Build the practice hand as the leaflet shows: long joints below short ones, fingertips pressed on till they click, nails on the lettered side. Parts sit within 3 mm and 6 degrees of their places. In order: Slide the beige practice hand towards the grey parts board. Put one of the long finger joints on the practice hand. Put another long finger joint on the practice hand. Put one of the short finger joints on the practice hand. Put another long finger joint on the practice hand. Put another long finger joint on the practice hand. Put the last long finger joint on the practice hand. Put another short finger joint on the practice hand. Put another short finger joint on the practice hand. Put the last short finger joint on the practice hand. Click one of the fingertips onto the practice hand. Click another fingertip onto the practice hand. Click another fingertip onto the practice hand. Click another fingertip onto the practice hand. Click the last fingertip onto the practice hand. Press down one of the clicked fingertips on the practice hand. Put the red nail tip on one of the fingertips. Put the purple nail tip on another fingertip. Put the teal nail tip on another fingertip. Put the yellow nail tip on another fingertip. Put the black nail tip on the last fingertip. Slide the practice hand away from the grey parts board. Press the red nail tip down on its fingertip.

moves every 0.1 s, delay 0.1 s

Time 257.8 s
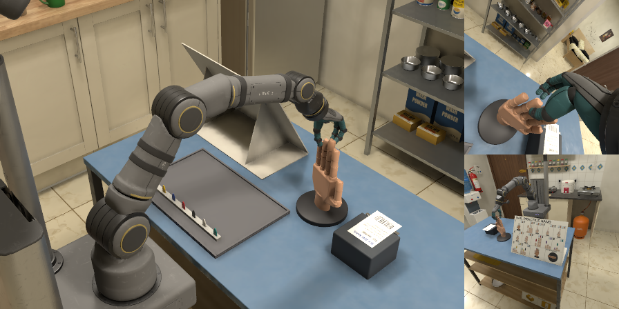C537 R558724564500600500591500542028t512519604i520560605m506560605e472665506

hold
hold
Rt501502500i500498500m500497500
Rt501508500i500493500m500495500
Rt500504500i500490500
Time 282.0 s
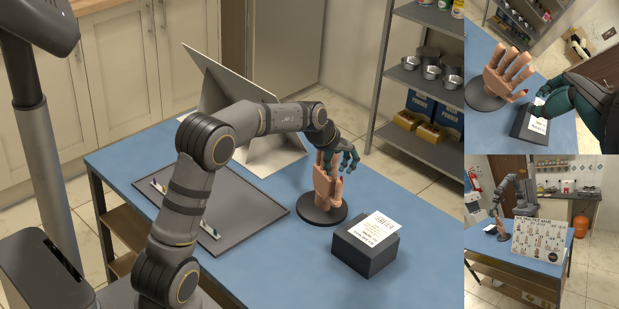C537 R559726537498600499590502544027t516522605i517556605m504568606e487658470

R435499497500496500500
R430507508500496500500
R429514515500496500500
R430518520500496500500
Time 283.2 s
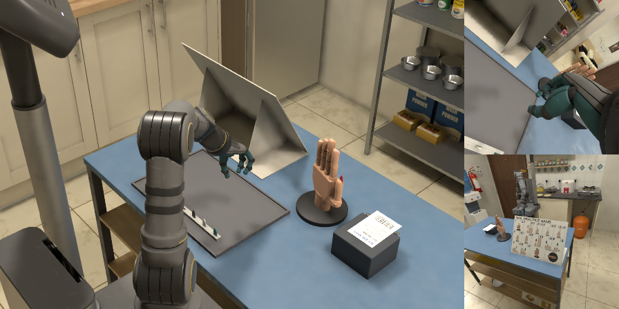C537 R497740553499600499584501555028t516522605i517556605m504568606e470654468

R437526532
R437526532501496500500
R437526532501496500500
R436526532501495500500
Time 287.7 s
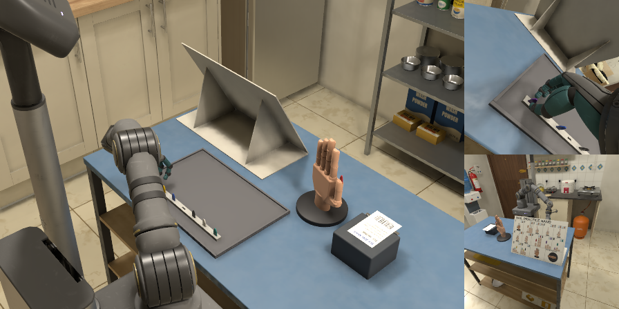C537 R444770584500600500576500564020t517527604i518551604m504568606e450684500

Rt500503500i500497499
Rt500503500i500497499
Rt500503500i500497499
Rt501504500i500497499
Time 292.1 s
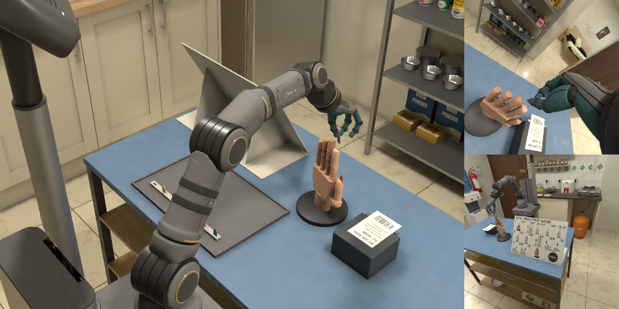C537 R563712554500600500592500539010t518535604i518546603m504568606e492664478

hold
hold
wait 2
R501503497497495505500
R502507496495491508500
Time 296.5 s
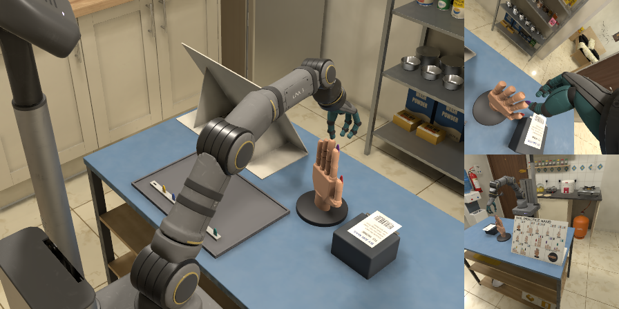C537 R561710553492600495587509548023t517527605i517557606m504568606e495666478

R458500503501497499500
R448515501501497499500t500497500
R442527498501496499500t500497500
R440536495501496499500t500497500
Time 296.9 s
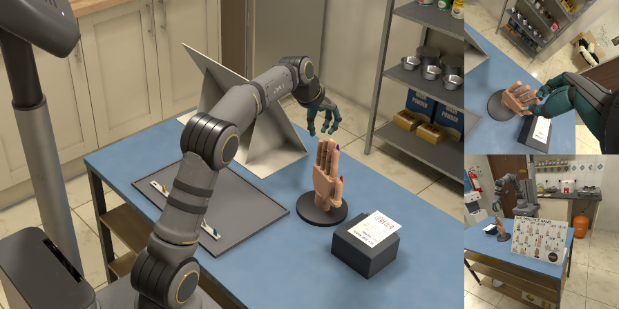C537 R548710554494600496586507551026t516524605i517557606m504568606e488660475

R440541492501496499500
R442544489501496499500
R443546486501496499500
R444546484501496499500
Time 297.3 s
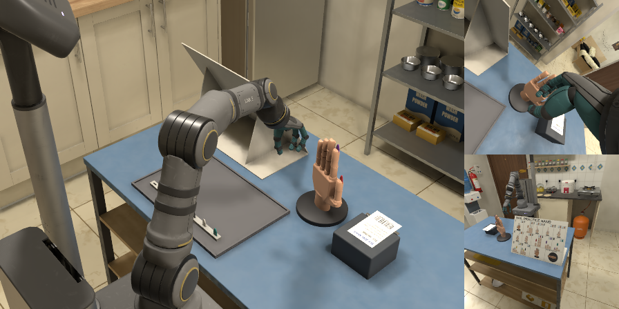C537 R529723552496600497584505554028t516522605i517557606m504568606e479655468

R445547482501495499500
R446547479501495499500
R447547476501495499500
R448546474501496500500
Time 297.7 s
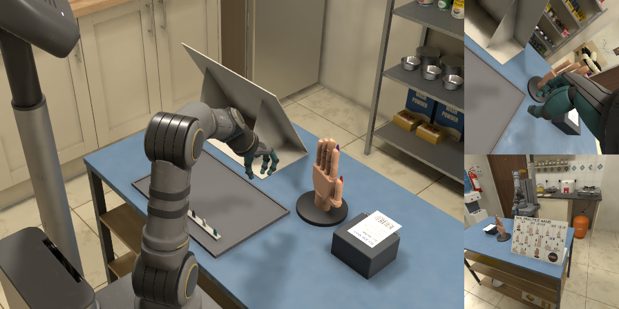C537 R512738546498600498581502559028t516522605i517557606m504568606e474652464

R450546471501496500500
R453543470501496500500
R457540470501496499500
R464533473
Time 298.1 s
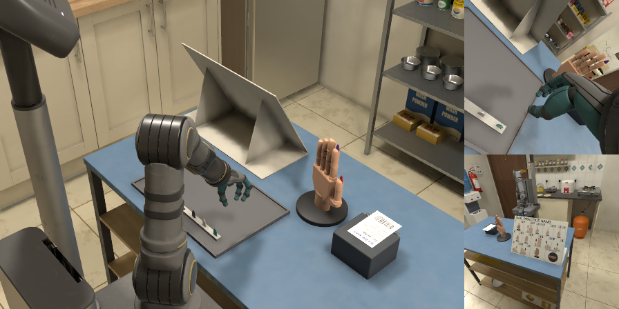C537 R496752537499600500578501562028t516522605i517557606m504568606e470652462

R472527477501498500500
R480519482
R487513487500499500500
R493507492500499500500
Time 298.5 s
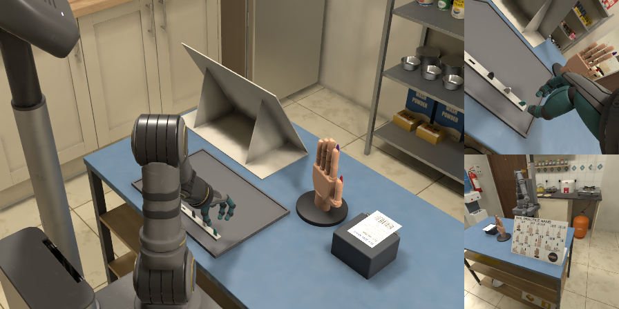C537 R487761530500600500577500564028t516522605i517557606m504568606e468652463

hold
hold
hold
hold
hold
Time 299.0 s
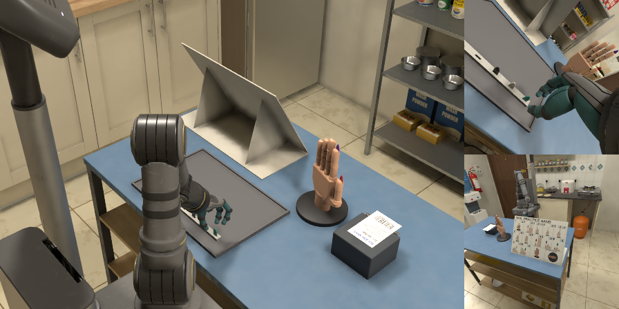C537 R486762529500600500576500565028t516522605i517557606m504568606e467652463

hold
R503502503
R505504506
R506509508
R506512508
R505515506
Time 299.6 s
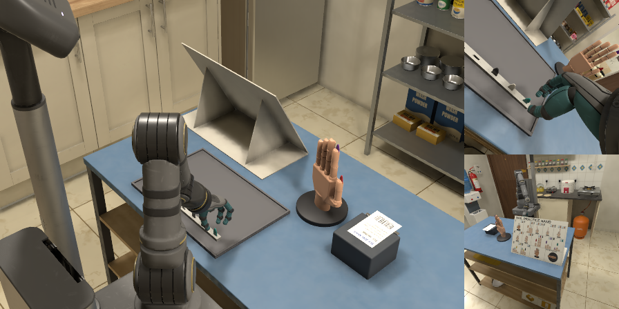C537 R487764531500600500576500565028t516522605i517557606m504568606e468653465

R503516503
R502514501
R501510501
R501506500
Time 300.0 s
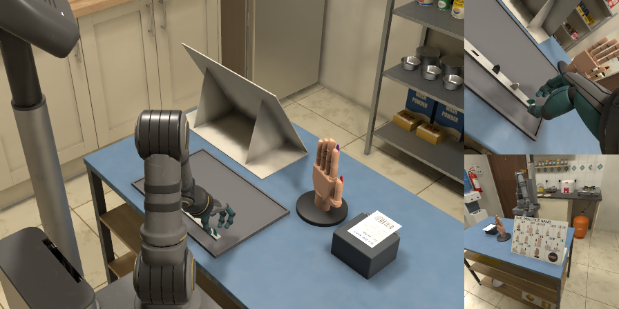C537 R487768532500600500576500565028t516522605i517557606m504568606e468655471

hold
hold
hold
hold
Rt500502500i501498500
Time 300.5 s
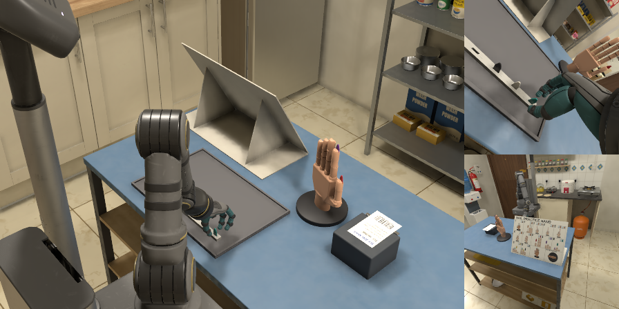C537 R487770532500600500576500565028t516522605i517557606m504568606e468655473

Rt500504500i501496499
hold
Rt501504500i500496499
Rt501505500i500497499
Rt501505499i500497499
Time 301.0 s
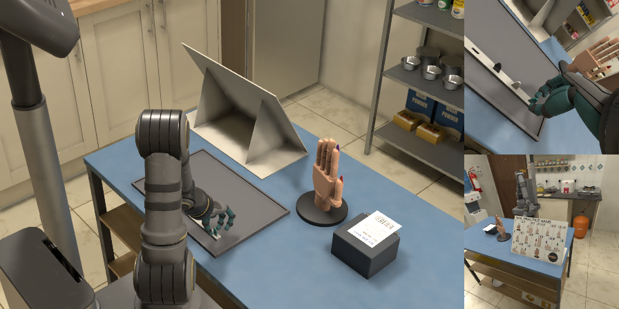C537 R487770532500600500576500565021t517526605i518552605m504568606e468655473

Rt501505499i500497499
Rt501505499i500497499
Ri500497499
Rt500504500i500497499
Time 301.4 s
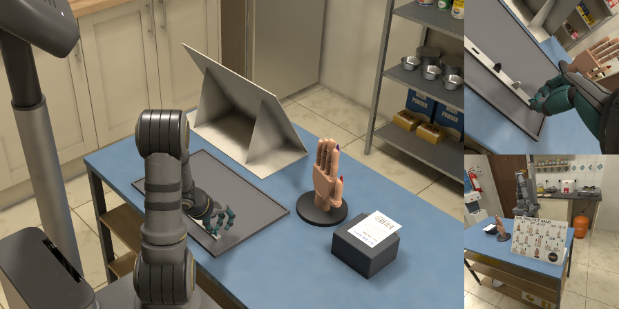C537 R487770532500600500576500565014t518532604i518548603m504568606e468655473

Rt500504499i500497499
Rt500504499i500497499
Rt501505499i499497499
Rt501505499
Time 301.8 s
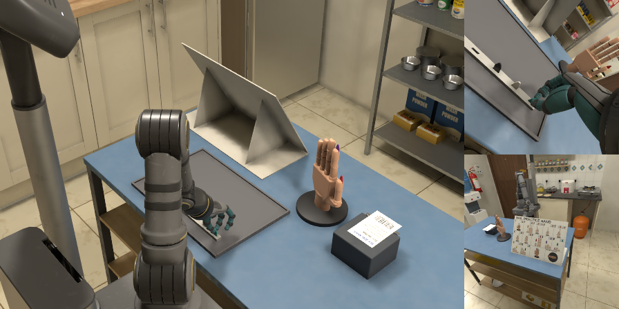C537 R487770532500600500576500565010t518534603i518547603m504568606e468655472

R501499500
R501495500t501505499
R501488500
R501476500t501505498
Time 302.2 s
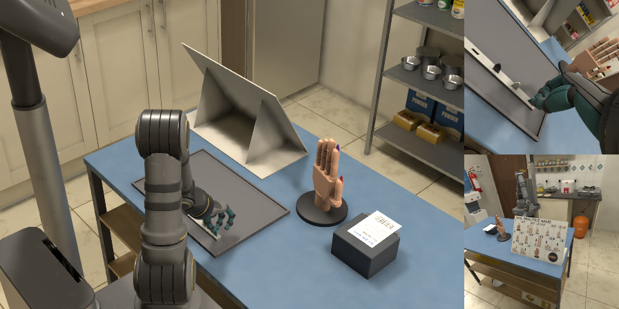C537 R487769532500600500576500565009t518536604i517547603m504568606e468655472

R502464500
R507449502500502500500
R513440504500504500500
R524436508500505500500
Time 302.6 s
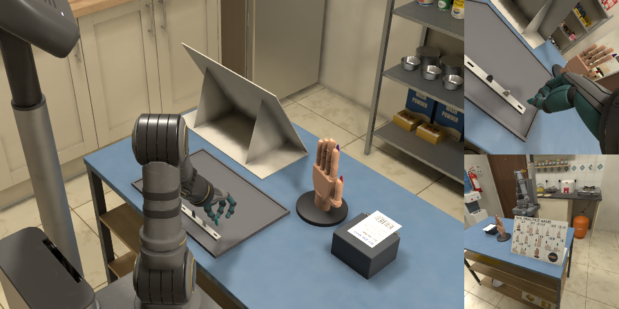C537 R489757533501600501577499564009t518536603i517547603m504568606e468652464

R535439512499506501500
R546444516499506501500
R554450519499506501500
R559455520500506500500
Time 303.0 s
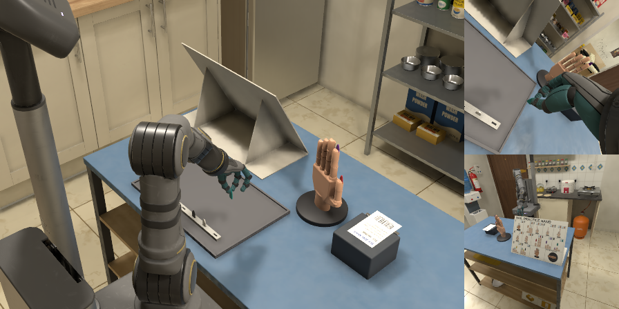C537 R499738537500600500581500558009t518536603i517547603m504568606e468650453

R562459521500506500500
R564461522500506499500
R566463523500507499500
R566464523500507499500
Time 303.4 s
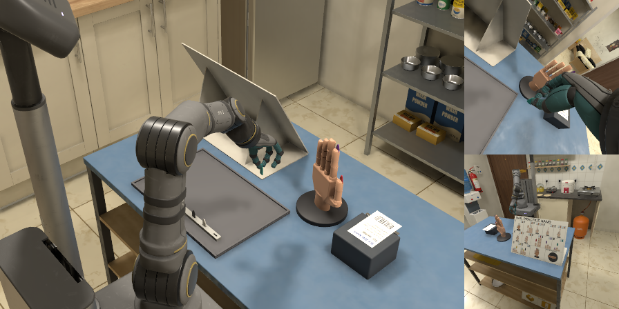C537 R518725544500600500585500553009t518536603i517547603m504568606e471651457

R566465523501507500500
R566466523501506500500
R565467523501506500500
R562470521501506499500
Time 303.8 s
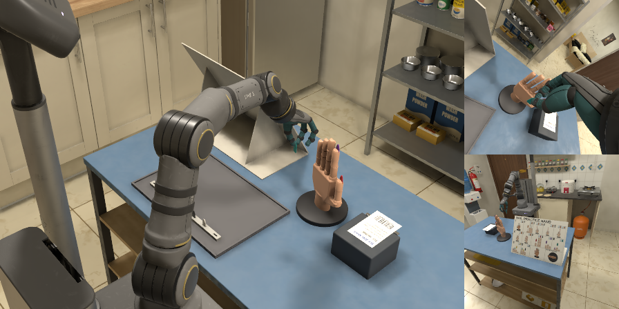C537 R539714551499600500589501546009t518536603i517547603m504568606e478654468

R556475519501505499500
R547483516501504499500
R537491513501503499500
R524499508
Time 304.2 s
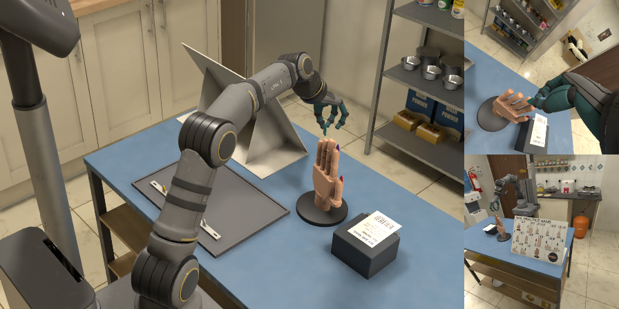C537 R556707557500600500591500541009t518536603i517547603m504568606e487662479

R514504504500502500500
R506505501500501500500
hold
hold
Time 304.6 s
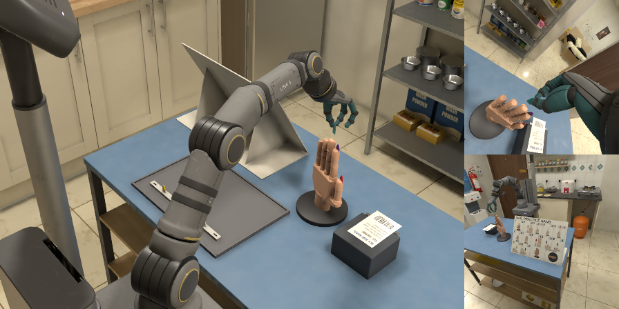C537 R560708559500600500592500539009t518536603i517547603m504568606e491667483

hold
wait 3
R502503497500497499500
R502507495500494499500
R502509495500494499500
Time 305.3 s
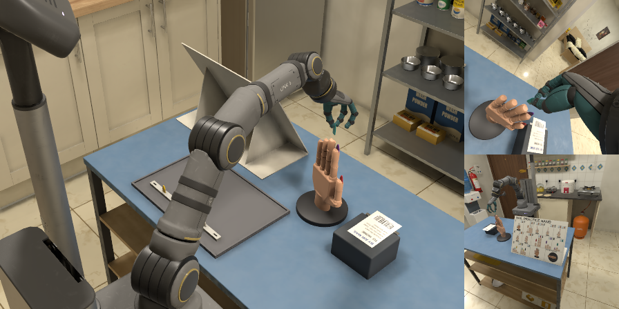C537 R560709559500600500592500540009t518536603i517547603m504568606e491667482

R501510496
R500507498
R499505499
R499503499
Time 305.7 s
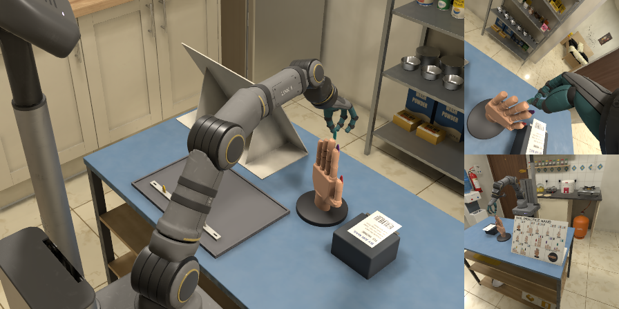C537 R561711558501600500589499545009t518536603i517547603m504568606e491665481

R499503499
R500503499
R500504499
R501505499
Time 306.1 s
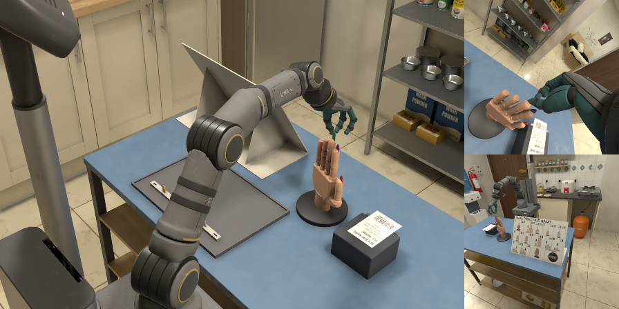C537 R560713557501600500589499545009t518536603i517547603m504568606e491665480

R501506499
R501506500
R501505500
hold
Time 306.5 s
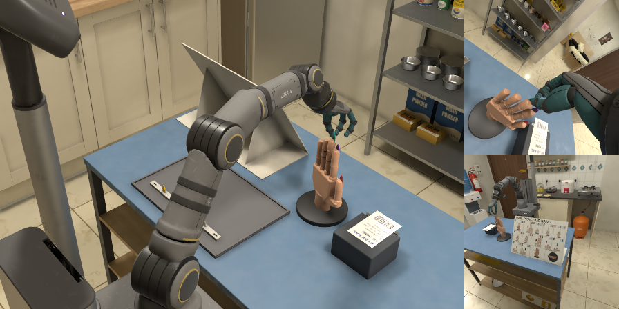C537 R560714557501600500589499545009t518536603i517547603m504568606e491665480

hold
hold
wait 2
Rt500498500i500502500
Rt502498500
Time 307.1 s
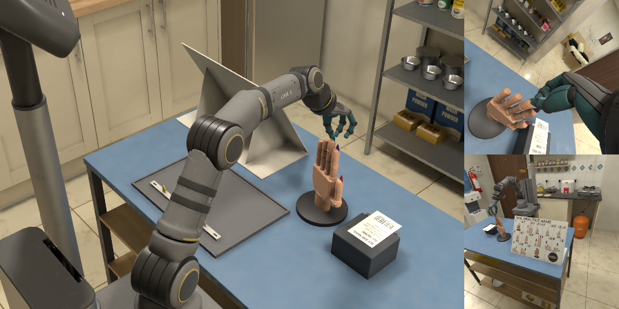C537 R561715557501600500589499545009t518536603i517548603m504568606e491665481

Rt503499500
Rt503498500i499502500
Rt500498500
Rt498498500i500502500
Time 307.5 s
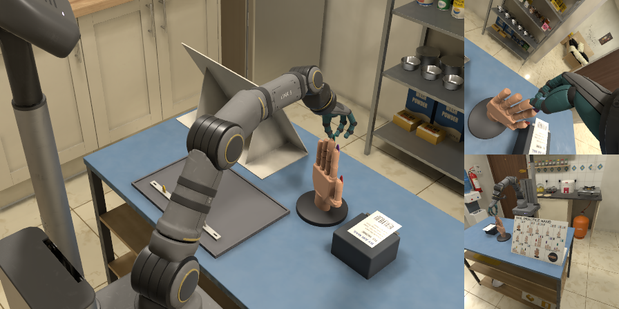C537 R561715557501600500589499545013t521534604i517550603m504568606e491665481

Rt497497500i501503501
Rt497497500i501503501
Rt498497501i500503501
Rt499496501i500503501
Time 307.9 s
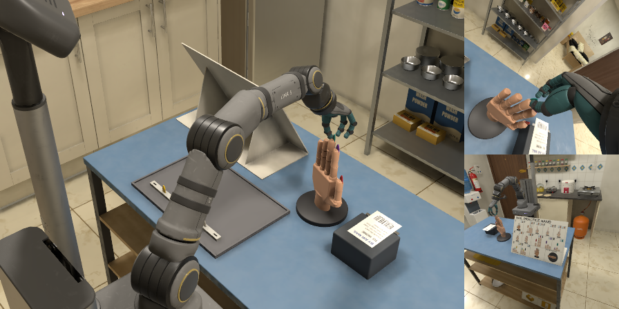C537 R561715557501600500589499545017t518531604i518553604m504568606e491665481

Rt499496501
hold
Rt499497500i500501501
hold
Rt500497500
R501495499t500497500
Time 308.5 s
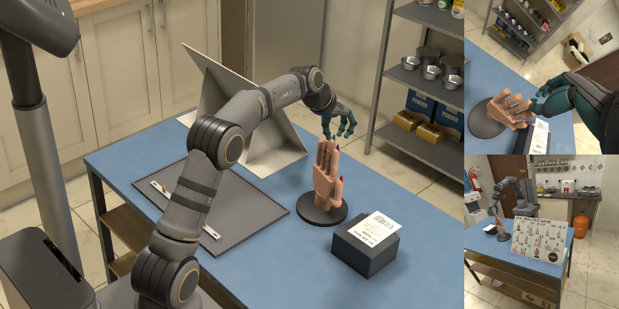C537 R561715557501600500589499545024t517526605i517556606m504568606e491665481

R500491499t500497500
R499484499i500501500
R495481500500499500500t500498500
R484482502
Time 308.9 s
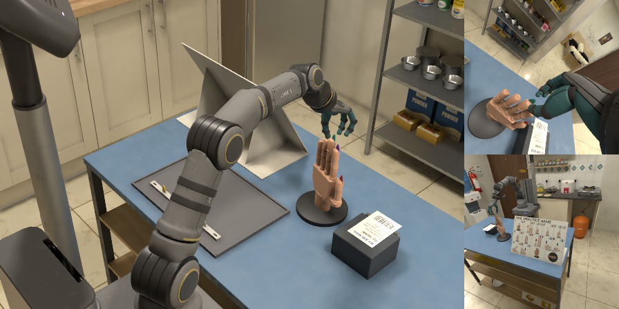C537 R560713557501600500589499545027t516523605i517556606m504568606e491665480

R472487503500498500500
R457494505500497500500
R446502506500497501500i500499500
R437509508500497501500
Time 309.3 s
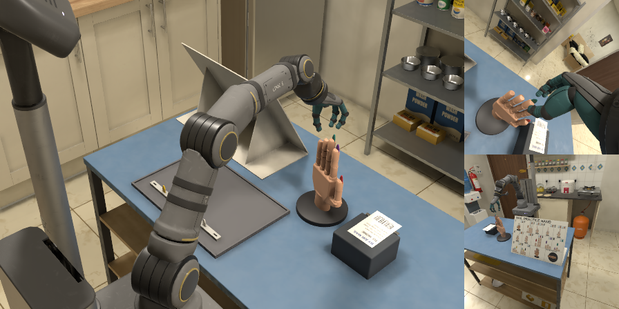C537 R553709558501600500589499546029t516521605i518557606m504568606e487662478

R433514508500496501500
R432519508500496500500
R432522508500496500500
R433525508500496500500i500501500
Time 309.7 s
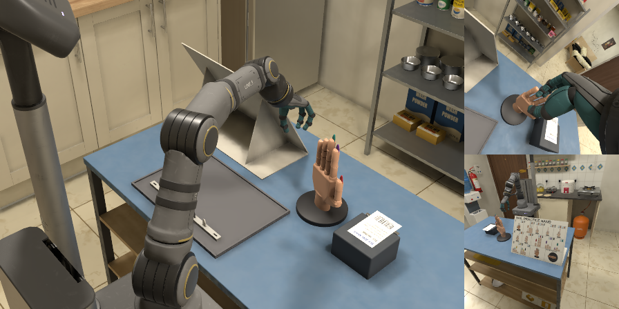C537 R533712561501600500587499550028t516521605i517556606m504568606e478658475

R434528508500496501500
R435530508500496501500
R436532508500496501500
R436533508499496501500
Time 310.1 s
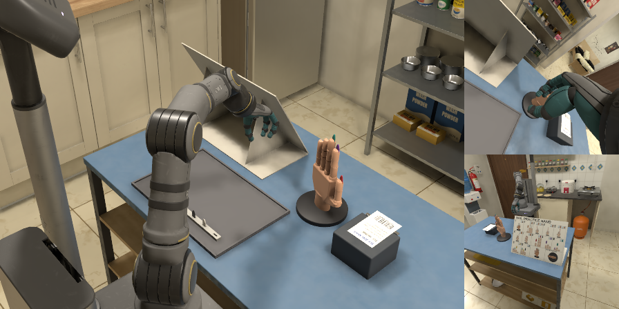C537 R512721564501600501585499553028t516521605i518557606m504568606e472656473

R437534507500496500500i500499500
R438536507500496500500
R439537507500496500500
R439539507500496501500
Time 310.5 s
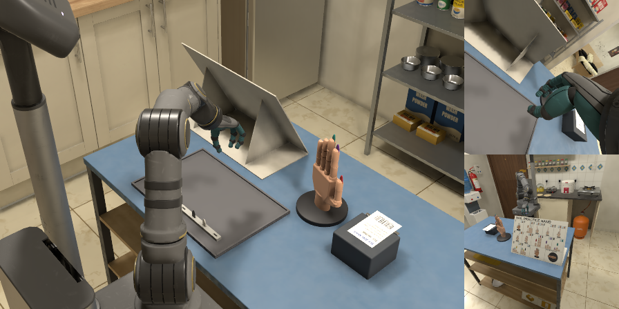C537 R492731567501600500582499557028t516521605i517557606m504568606e467657476

R440539507500496501500
R442540507500496501500i500501500
R443541507500496500500
R447540507500496500500
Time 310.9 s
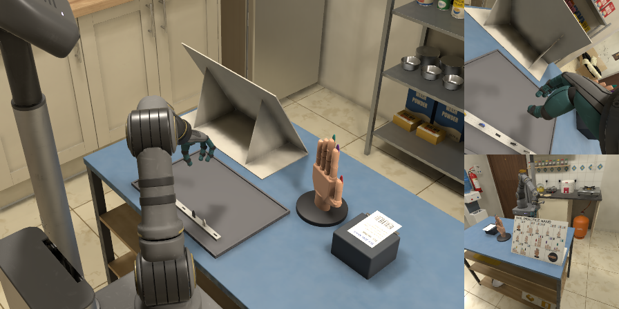C537 R472744569500600500580500560028t516521605i517556606m504568606e461661481

R451538506
R459533504500497501500
R467528503i500499500
R477520502501498501500
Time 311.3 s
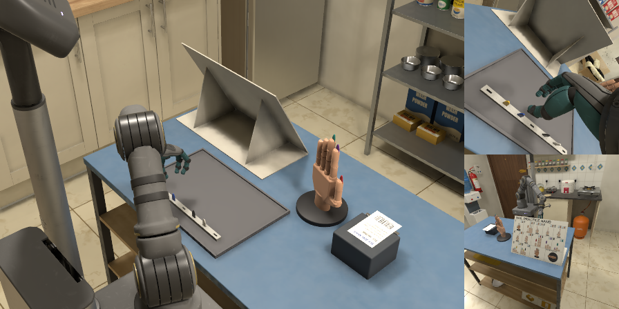C537 R456756571501600500578500563029t516521605i518557606m504568606e454667488

R485513502
R492507501
hold
Ri500501500
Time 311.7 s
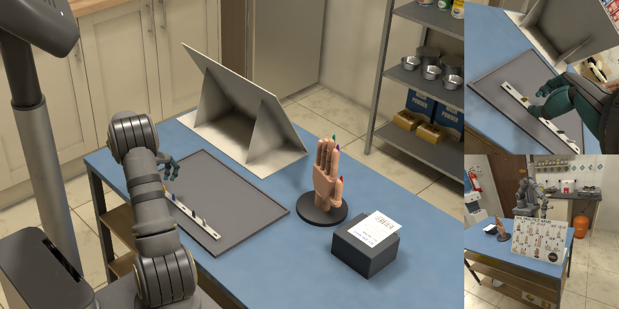C537 R450762572500600500577500564028t516521605i517556606m504568606e451671490

hold
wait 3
R503502502i500499500
R504505505
R506509507
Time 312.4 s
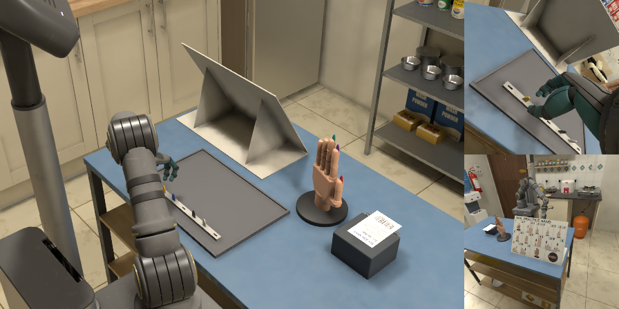C537 R449762572500600501577500564028t516521605i518557606m504568606e451671491

R506512508
R505515506
R503516503i500501500
R502514501
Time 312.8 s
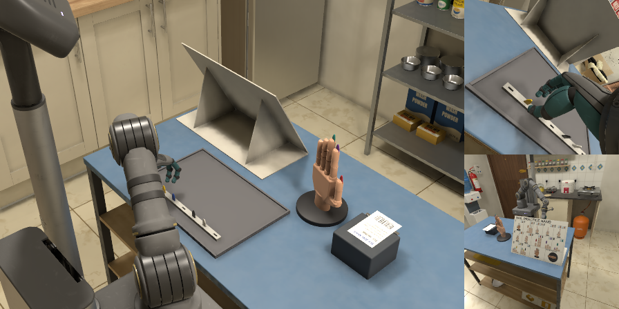C537 R451766575500600500577500564028t516521605i517556606m504568606e451674493

R501510500
R501506500
hold
Ri500499500
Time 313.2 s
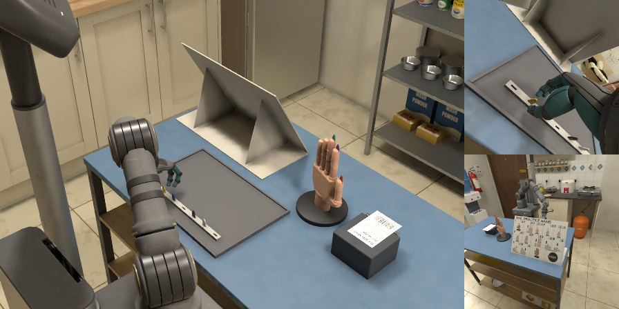C537 R451769575500600501577500564029t516521605i518557606m504568606e450676495

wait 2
Rt500501501i501498500
Rt500504500i501496499
hold
Rt500505499i500496499
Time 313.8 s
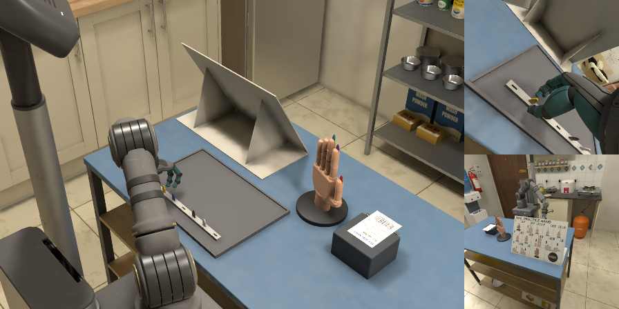C537 R451770575500600501577500564026t516522605i518555606m504568606e450676495

Rt501505499i500497499
Rt501505499i500497499
Ri500497499
Rt500504500i500497499
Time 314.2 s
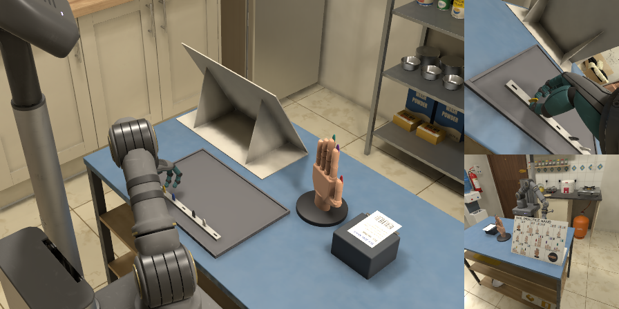C537 R451770575500600501577500564019t517528604i518551604m504568606e450676495

Ri500497499
Rt500504500i500497499
Rt501504499i499497499
Rt501505499i499497499
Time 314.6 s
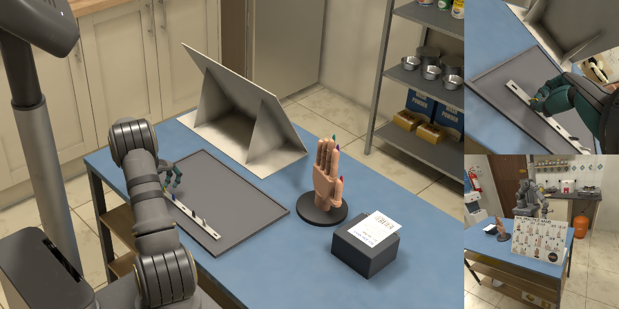C537 R451770575500600501577500564013t517532604i518547603m504568606e450676495

Rt501505499i499497499
Ri500497499
Rt501505499
R501495500
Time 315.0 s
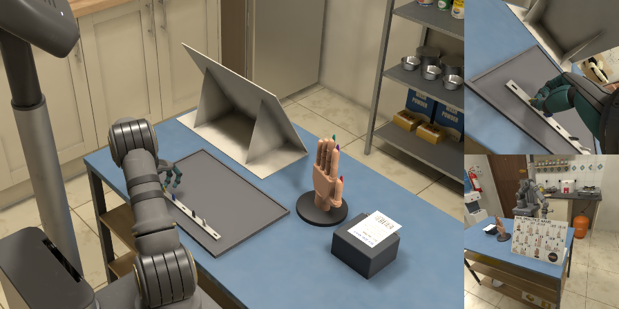C537 R451770575500600501577500564010t518534604i518546603m504568606e450676495

R501489500
R501478499t501505499
R501470499
R504466500
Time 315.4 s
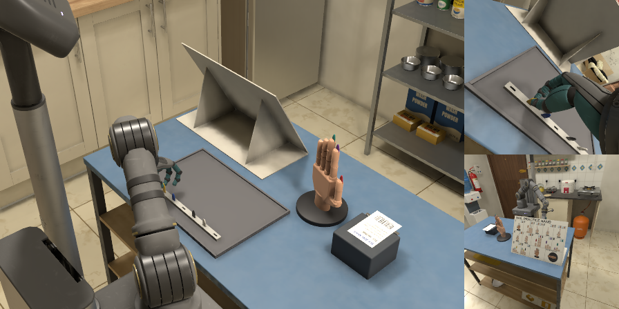C537 R451767575500600501577500564010t518535604i518547603m504568606e450675494

R509467502500501500500
R521467505500502500500
R534467508500503500500
R548466509499504500500
